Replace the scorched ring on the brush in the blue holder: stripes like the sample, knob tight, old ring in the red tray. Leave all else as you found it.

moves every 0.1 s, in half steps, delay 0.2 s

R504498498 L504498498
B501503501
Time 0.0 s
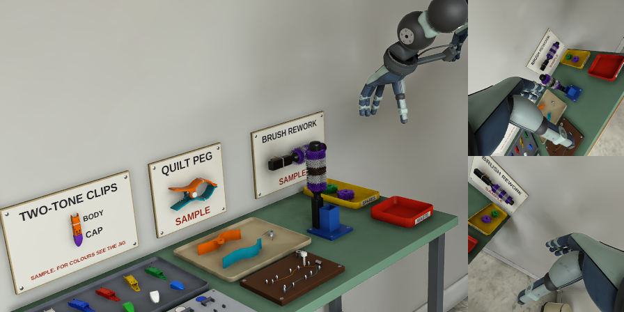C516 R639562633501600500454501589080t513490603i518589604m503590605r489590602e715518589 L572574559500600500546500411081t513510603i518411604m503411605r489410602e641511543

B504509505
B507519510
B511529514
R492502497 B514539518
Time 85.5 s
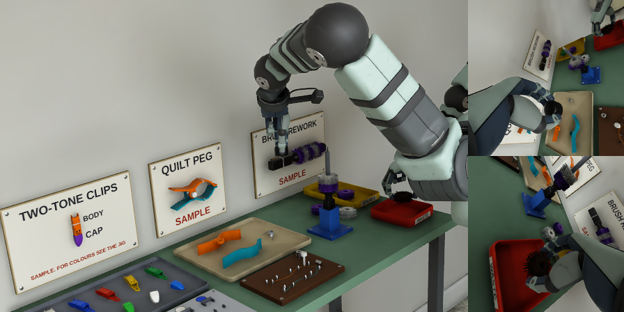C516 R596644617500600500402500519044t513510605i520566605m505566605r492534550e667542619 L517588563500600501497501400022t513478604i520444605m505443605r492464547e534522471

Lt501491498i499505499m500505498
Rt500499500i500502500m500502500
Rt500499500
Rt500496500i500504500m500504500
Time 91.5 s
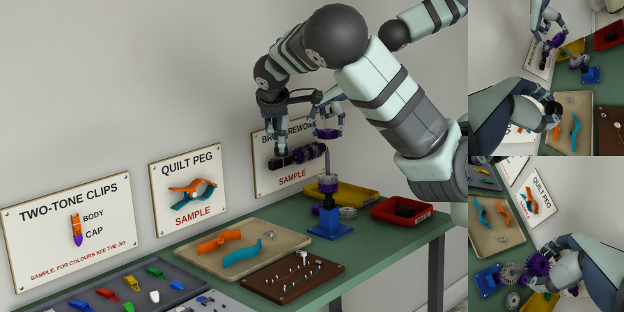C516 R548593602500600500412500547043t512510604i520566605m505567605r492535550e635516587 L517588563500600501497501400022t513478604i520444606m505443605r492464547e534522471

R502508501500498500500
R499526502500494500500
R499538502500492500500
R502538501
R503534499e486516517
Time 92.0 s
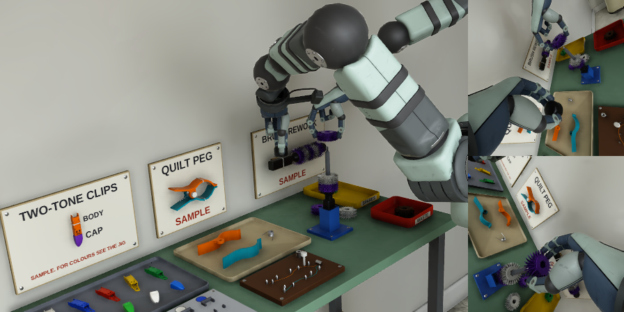C516 R547595602500600500411500546043t513510604i520566605m505567605r492535550e634517589 L517588563500600501497501400022t513478604i520444605m505443605r492464547e534522471

R503534499
R503542499
R503558499
R503558499t500503500i500499500m500498500
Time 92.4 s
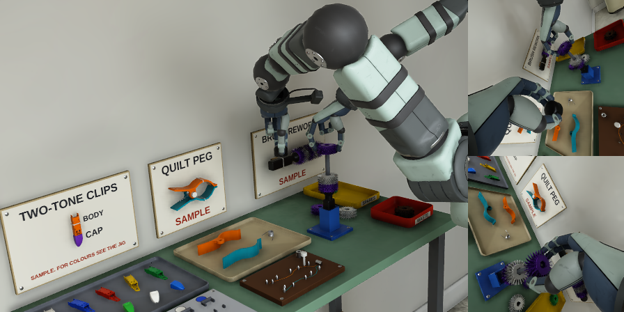C516 R547603602500600500410500544043t513510604i520566605m505567605r492535550e632520592 L517588563500600501497501400022t513478604i520444605m505443605r492464547e534522471

R503546499t500499500i500499500m500499500
R503528499i500501500m500501500
Rm500501500
Rt500499500i500502500m500502500
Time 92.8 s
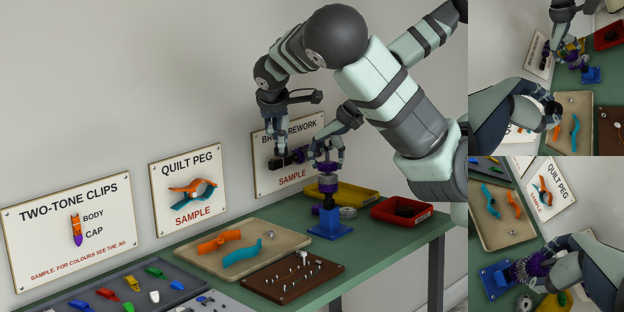C516 R547615602500600500410500544045t512509604i520566605m505567605r492535550e626525595 L517588563500600501497501400022t513478604i520444605m505443605r492464547e534522471

Ri500502500m500502500
Rt500495500i500505500m500505500
Rt500496500i500506500m500506500r500499503
R503492499r500499504
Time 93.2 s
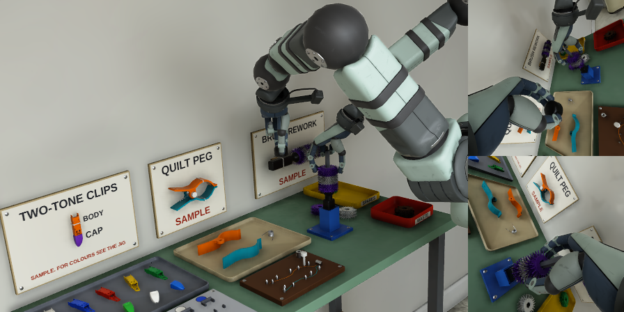C516 R547616602500600500410500544048t512508604i520568605m505569605r492535550e626525595 L517588563500600501497501400022t513478604i520444605m505443605r492464547e534522471

R503470499r500499504
R503442499r500500503
R504414501
R508404506
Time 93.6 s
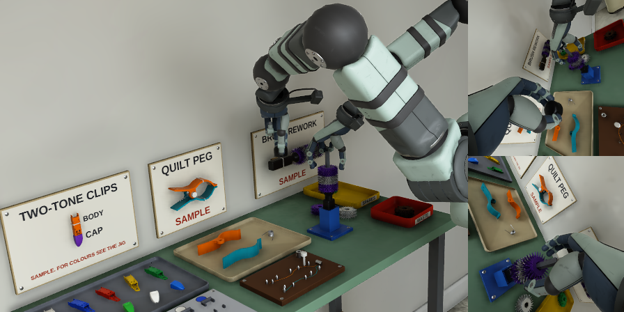C516 R547612602500600500410500544057t512504604i520574605m505574605r492533554e627524594 L517588563500600501497501400022t513478604i520444605m505443605r492464547e534522471

R520422523500496500500r500500501
R535452548500492500500 Lt501491498
R550482572500490500500
R559508584500488500500
